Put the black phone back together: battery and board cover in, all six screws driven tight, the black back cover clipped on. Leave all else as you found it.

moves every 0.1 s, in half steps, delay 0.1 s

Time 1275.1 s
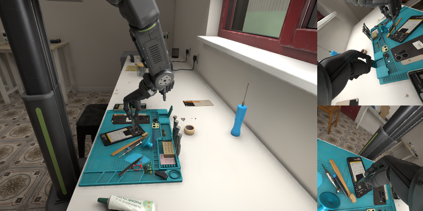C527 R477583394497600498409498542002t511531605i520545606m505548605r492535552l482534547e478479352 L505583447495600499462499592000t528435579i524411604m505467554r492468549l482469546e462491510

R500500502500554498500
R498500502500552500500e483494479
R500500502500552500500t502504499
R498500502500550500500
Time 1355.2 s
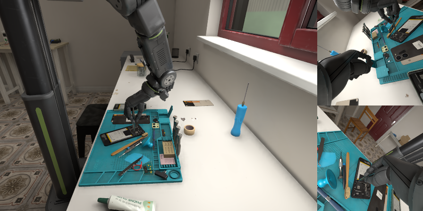C527 R478586394494600503402494484000t512533605i520544605m504547605r491536547l482535543e482484362 L505583447495600499462499592000t528435579i524411604m505467554r492468549l482469546e462491510

R498490500
R498488502500488500500
R497490504500464500500
R495494503500434500500
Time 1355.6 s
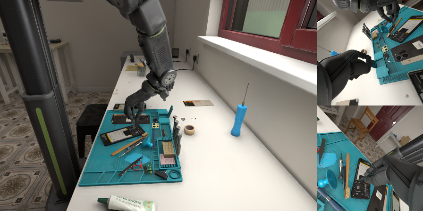C527 R478585393494600503403495478000t512533605i520544605m504547605r491536547l482535543e483483362 L505583446495600499462499592000t528435579i524411604m505467554r492468549l482469546e462491511

R495498503500406500500
R497500506500396500500
R499500504498402500500
R499500504498424500500
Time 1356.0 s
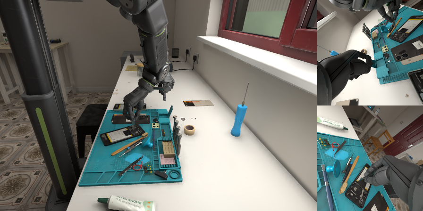C527 R478585394493600500427495432000t512533605i520544605m504547605r491536547l482535543e487483369 L506583447495600499462499592000t528435579i524411604m505467554r492468549l482469546e462491511

hold
R498498502500480500500
hold
hold
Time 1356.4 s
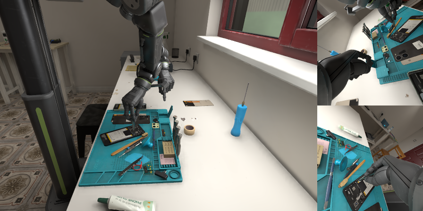C527 R478585394493600498442494419000t512533605i520544605m504547605r491536547l482535543e489484372 L506583447495600499462499592000t528435579i524411604m505467554r492468549l482469546e462491510

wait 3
R498500502500500498500
R498502502501500496500
hold
R498502502501500496500t499506497i500498499
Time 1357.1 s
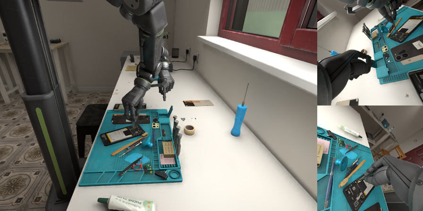C527 R478585394494600498442495419000t512533605i520544605m504547605r491536547l482535543e488484372 L506583447495600499462499592000t528435579i524411604m505467554r492468549l482469546e462491510

hold
hold
hold
hold
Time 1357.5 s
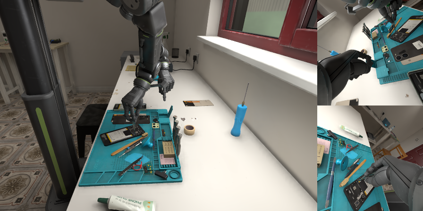C527 R478585394495600498442496419000t512533604i521543605m504547605r491536547l482535543e488484372 L506583447495600499462499592000t528435579i524411604m505467554r492468549l482469546e462491510

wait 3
R496500499
R494500497
hold
R494500499
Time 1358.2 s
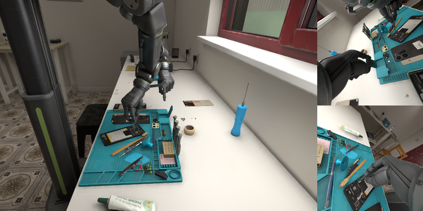C527 R478586394496600498442496419000t512533604i521543605m504547605r491536547l482535543e488484372 L506583447495600499462499592000t528435579i524411604m505467554r492468549l482469546e462491510

R496502501
R498504502
R498504502
hold
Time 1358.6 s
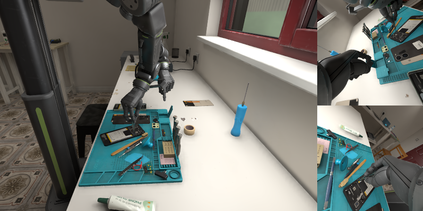C527 R478586394495600498442496419000t512533604i520543605m504547605r491536547l482535543e488484372 L505583447495600499462499592000t528435579i524411604m505467554r492468549l482469546e462491510

hold
hold
hold
hold
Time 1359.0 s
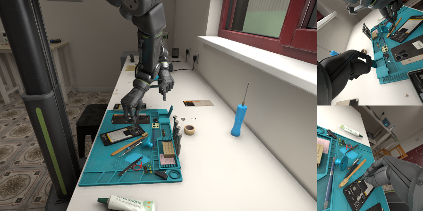C527 R477586394495600498442496419000t512533604i520543605m504547605r491536547l482535543e488484372 L505583447495600499462499592000t528435579i524411604m505467554r492468549l482469546e462491510

Ri499500500m500494497
hold
hold
hold
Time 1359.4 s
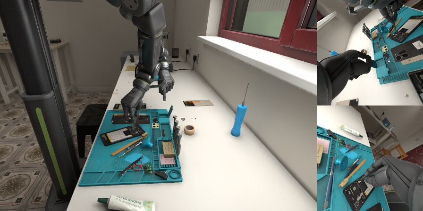C527 R477586394496600498442496419000t512533604i520544605m504547605r491536547l482535543e488484372 L505583447495600499462499592000t528435579i524411604m505467554r492468549l482469546e462491510

hold
hold
R498504502
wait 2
R498504502
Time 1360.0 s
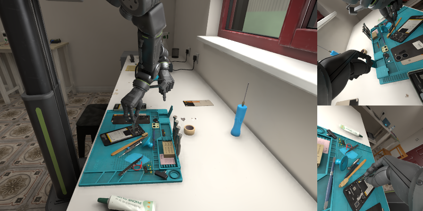C527 R477586394496600498442496419000t512533604i520544605m504547605r491536547l482535543e488484372 L505583447495600499462499592000t528435579i524411604m505467554r492468549l482469546e462491510

hold
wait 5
R498504500500506500500
R498504500500516500500
R498504500500528500500e497500495
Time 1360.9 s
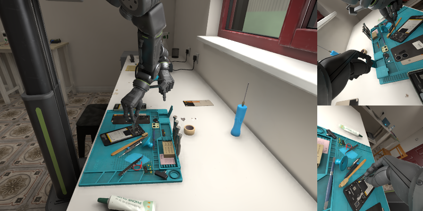C527 R478586394495600498439496421000t512533604i520544605m504547605r491536547l482535543e488485372 L505583447495600499462499592000t528435579i524411604m505467554r492468549l482469546e462491510

R498504502502536498500
R498504500502542498500
R498504500500546500500
R498504500500548500500
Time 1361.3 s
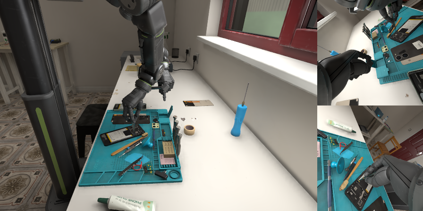C527 R478586394496600500424496435000t511533604i520543605m504547605r491536547l482535543e487484369 L505583447495600499462499592000t528435579i524411604m505467554r492468549l482469546e462491510

R498504500500548500500
R498504500500550500500
R498506502500548500500
R498506500500548500500
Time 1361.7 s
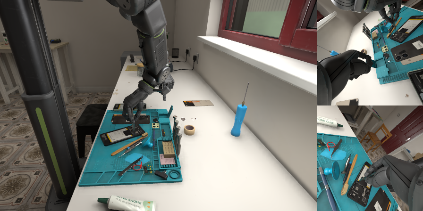C527 R477586394495600500410496458000t510533604i520543605m504547605r491536547l482535543e485484366 L505583447495600499462499592000t528435579i524411604m505467554r492468549l482469546e462491510

R498504500500546498500t502506499
R498504500500540498500
R498504500500532498500
R498504502502520500500
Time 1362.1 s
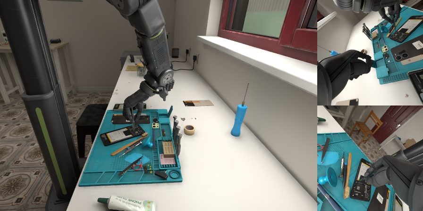C527 R478586394496600501402496479000t510533604i520543605m504548605r491536547l482535543e483484363 L505583447495600499462499592000t528435579i524411604m505467554r492468549l482469546e462491510

hold
hold
R498504500500502500500
hold
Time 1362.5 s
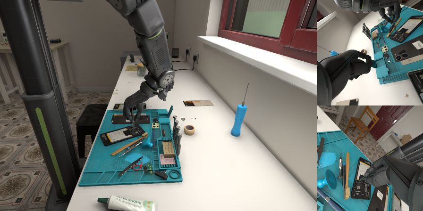C527 R478586394496600502401496483000t511533604i520543605m504547605r491536547l482535543e482484362 L505583447495600499462499592000t528435579i524411604m505467554r492468549l482469546e462491510

hold
hold
hold
hold
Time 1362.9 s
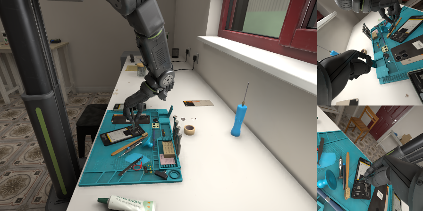C527 R478586394496600502401496484000t511533604i520543605m504547605r491536547l482535543e482484362 L505583447495600499462499592000t528435579i524411604m505467554r492468549l482469546e462491510

Rt502506498
hold
hold
hold
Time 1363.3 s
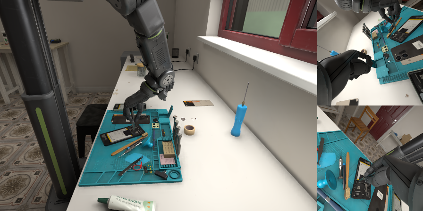C527 R478586394496600502401496484000t512533604i520544605m504547605r491536547l482535543e482484362 L505583447495600499462499592000t528435579i524411604m505467554r492468549l482469546e462491510

hold
hold
R498504502
hold
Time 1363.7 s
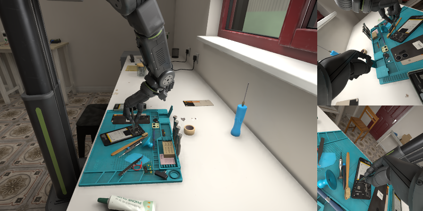C527 R478586394496600502401496484000t512533604i520544605m504547605r491536547l482535543e482484362 L505583447495600499462499592000t528435579i524411604m505467554r492468549l482469546e462491510

hold
R496502501
R496498501
R496494499
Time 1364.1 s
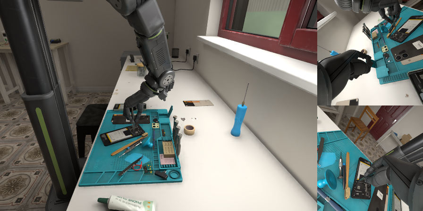C527 R478586394496600502401496484000t512533604i520544605m504547605r491536547l482535543e482484362 L505583447495600499462499592000t528435579i524411604m505467554r492468549l482469546e462491510

R498490500
R498490500500484500500
R500492502500460502500i500497499
R499496504499428504500
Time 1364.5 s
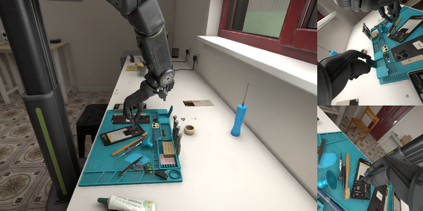C527 R478585393495600502403496477000t513533604i520545605m504546605r491536547l482535543e483483362 L506583446495600499462499592000t528435579i524411604m505467554r492468549l482469546e462491510

R501500504499402506500t500508497i499495498m501497499e535506562
R501500504497394506500
R503500505497402504500
R501500504498430502500
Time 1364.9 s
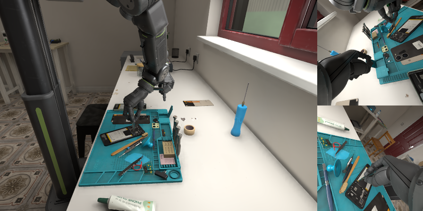C527 R478585394492600498429493430000t513533604i521544605m505547605r491536547l482535543e488484371 L506583447495600499462499592000t528435579i524411604m505467554r492468549l482469546e462491511

R499500504498460502500
hold
R498498502
hold
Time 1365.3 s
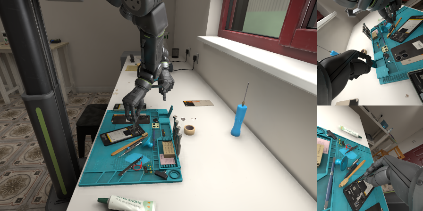C527 R478585394492600496442492419000t513533604i521544605m505547605r491536547l482535543e489484374 L506583446495600499462499592000t528435579i524411604m505467554r492468549l482469546e462491510

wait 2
Rt501508498m500495498
R496500501
R498504502
R498506502
hold
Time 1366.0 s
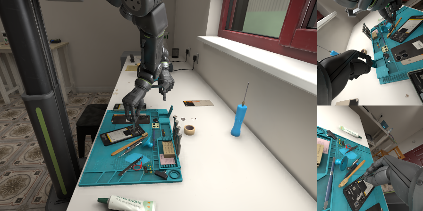C527 R478586394492600496442492419000t514533604i521544605m506547605r491536547l482535543e489485374 L506583447495600499462499592000t528435579i524411604m505467554r492468549l482469546e462491510

hold
hold
hold
hold
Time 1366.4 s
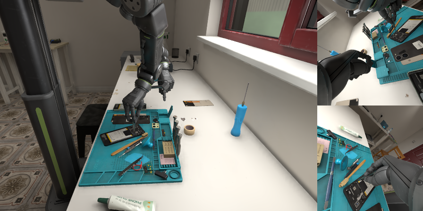C527 R478586394492600496442492419000t514533604i521544605m506547605r491536547l482535543e489485374 L505583447495600499462499592000t528435579i524411604m505467554r492468549l482469546e462491510

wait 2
R498498502
R498496502i498497499m499494497
R498494502
hold
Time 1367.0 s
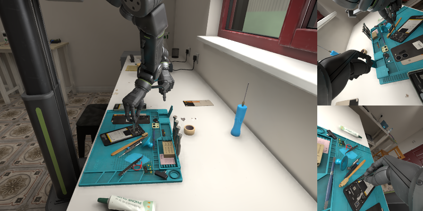C527 R478586394492600496442492419000t514533604i520545605m505547605r491536547l482535543e489485374 L506583447495600499462499592000t528435579i524411604m505467554r492468549l482469546e462491510

hold
hold
hold
R498498502
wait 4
R500500500
R500502500
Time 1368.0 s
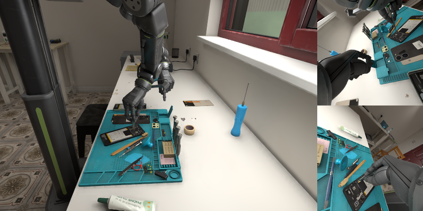C527 R478585394492600496442492419000t514534604i520545605m505547605r491536547l482535543e489485374 L506583447495600499462499592000t528435579i524411604m505467554r492468549l482469546e462491510

R500504500
hold
R498502502
hold
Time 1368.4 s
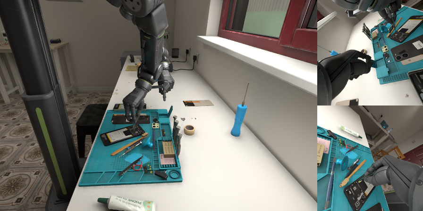C527 R478586394492600496442492419000t514534604i520545605m505547605r491536547l482535543e489485374 L505583447495600499462499592000t528435579i524411604m505467554r492468549l482469546e462491510

hold
hold
hold
hold
R498502502
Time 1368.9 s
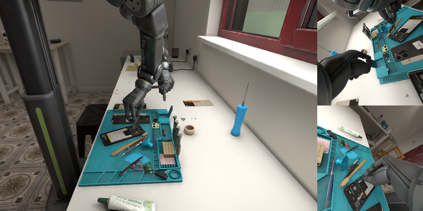C527 R478586394492600496442492419000t514534604i520545605m505547605r491536547l482535543e489485374 L505583447495600499462499592000t528435579i524411604m505467554r492468549l482469546e462491510

hold
R498504502
R498506502
hold
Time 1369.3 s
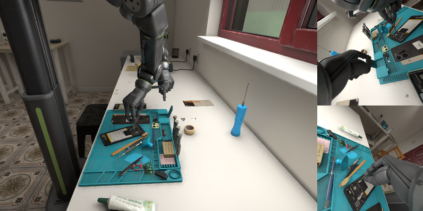C527 R478586394492600496442492419000t514534604i520545605m504547605r491536547l482535543e489485375 L505583447495600499462499592000t528435579i524411604m505467554r492468549l482469546e462491510

hold
hold
Rt500507497i499495498m500497499
hold
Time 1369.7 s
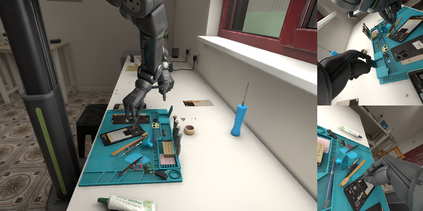C527 R478586394492600496442492419000t514534604i520544605m504546605r491536547l482535543e489485375 L505583447495600499462499592000t528435579i524411604m505467554r492468549l482469546e462491510

hold
hold
hold
R498504500500508498500
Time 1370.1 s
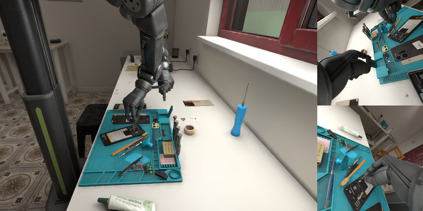C527 R478586394492600496442492419000t513533604i520544605m504546605r491536547l482535543e489485375 L505583447495600499462499592000t528435579i524411604m505467554r492468549l482469546e462491510

R500504500500516498500
R500504498500528500500
R500504498502536500500
R499504496502542500500
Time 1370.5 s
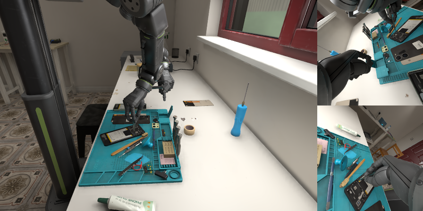C527 R479586394492600496435492425000t513533604i520544605m504547605r491536547l482535543e488485373 L505583447495600499462499592000t528435579i524411604m505467554r492468549l482469546e462491510

R499504496500546500500
R499504496500548500500t502508498i499497499m501495498
R498504498500548500500
R498504498500548498500
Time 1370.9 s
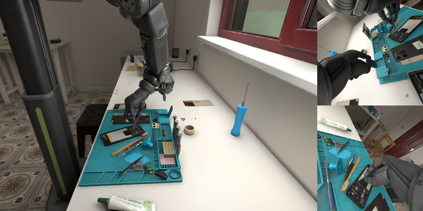C527 R479586394491600499418492443000t512533604i520543605m505547605r491536547l482535543e486485369 L505583447495600499462499592000t528435579i524411604m505467554r492468549l482469546e462491510

R498504498500548498500
R499504496500548500500
R499504496500548500500
R498504498500540500500t504508497i499499500m499494497
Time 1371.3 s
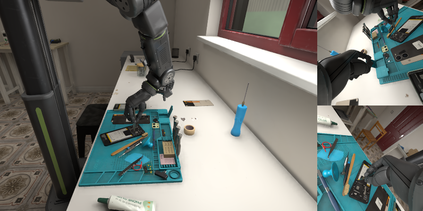C527 R479586394491600501406492466000t512533604i520542605m506548605r491536547l482535543e484485365 L505583447495600499462499592000t528435579i524411604m505467554r492468549l482469546e462491510

R498504498500532500500
R498504498500520498500
hold
Ri499496498
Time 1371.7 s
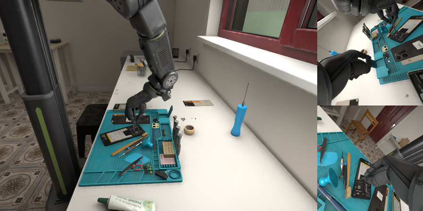C527 R479586393492600503402492482000t513533604i520544605m505547605r491536547l482535543e483485363 L505583447495600499462499592000t528435579i524411604m505467554r492468549l482469546e462491510

R498504502500502500500
hold
hold
hold
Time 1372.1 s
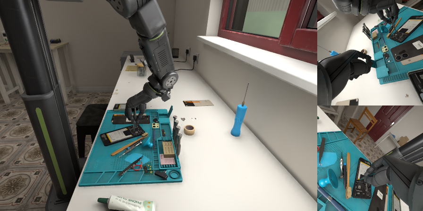C527 R479587393492600503402492484000t513533604i520543605m505547604r491536547l482535543e483485363 L505583447495600499462499592000t528435579i524411604m505467554r492468549l482469546e462491510

hold
hold
hold
hold
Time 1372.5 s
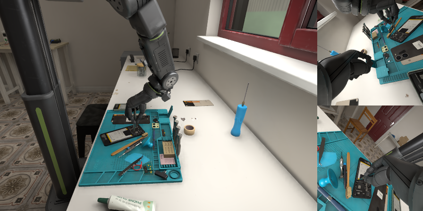C527 R479587393492600503402492484000t514533604i520543605m505547604r491536547l482535543e483485363 L505583447495600499462499592000t528435579i524411604m505467554r492468549l482469546e462491510

hold
Ri499498499
hold
hold
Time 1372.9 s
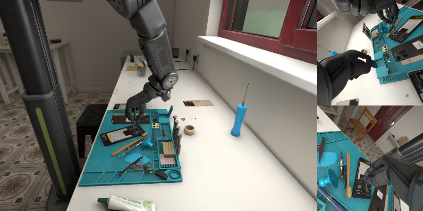C527 R479587393492600503402492484000t514533604i520543605m505547604r491536547l482535543e483485363 L505583447495600499462499592000t528435579i524411604m505467554r492468549l482469546e462491510

hold
hold
R496500499
R496496499
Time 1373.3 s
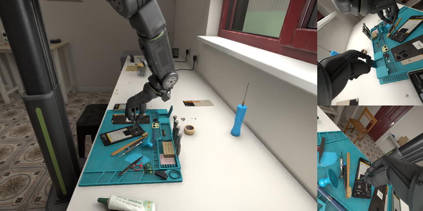C527 R479587393492600503402492484000t514533604i520544605m505547604r491536547l482535543e483485363 L505583447495600499462499592000t528435579i524411604m505467554r492468549l482469546e462491510

R496492499
R496488501500496500500
R496490501500476500500t499505498m500498499
R495492503498452498500r500500501
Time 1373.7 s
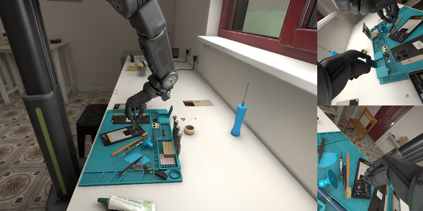C527 R479586393492600503402492482000t515533604i520545605m505546604r491536547l482535543e483484362 L506583446495600499462499592000t528435579i524411604m505467554r492468549l482469546e462491511

R495496507498420498500l500500501e529498547
R497498508499398496500
R495500507498396498500
R495500505498410498500t500506498i499496499m500497499
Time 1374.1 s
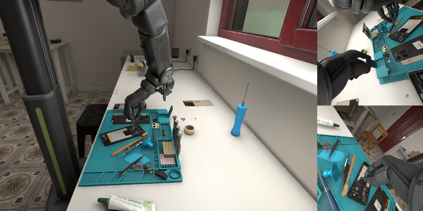C527 R478585394493600499418493443000t514533604i520545605m505547605r491536548l481535544e487484370 L506583447495600499462499592000t528435579i524411604m505467554r492468549l482469546e462491511

R495500503498440498500t500507498i499495499
R498498502500468498500t500508498m500496499l501500499
Rr500500499
R498498502500496500500t500508497
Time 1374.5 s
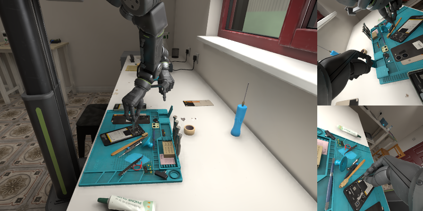C527 R478585394494600497441494419000t514533604i520544606m504547605r491536548l482535544e489484373 L505583447495600499462499592000t528435579i524411604m505467554r492468549l482469546e462491510

hold
hold
hold
Rt501506498
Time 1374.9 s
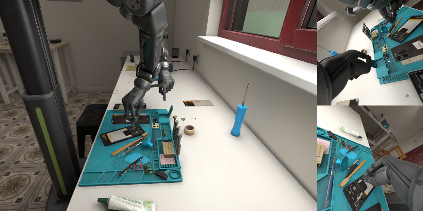C527 R478585394494600497442494419000t513533604i520544606m504547605r491536547l482535543e489484373 L506583447495600499462499592000t528435579i524411604m505467554r492468549l482469546e462491510

Ri499497498m501497498
Rt500505499i499497499r500500501l500500501
Rm500498499
Rt500504499i499498499r500499502
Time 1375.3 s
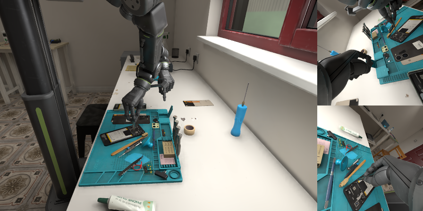C527 R478585394494600497442494419000t514533605i521544606m505547605r491536548l482535544e489484373 L506583447495600499462499592000t528435579i524411604m505467554r492468549l482469546e462491510

Rl500499501
hold
Rr500500501l501499501
hold
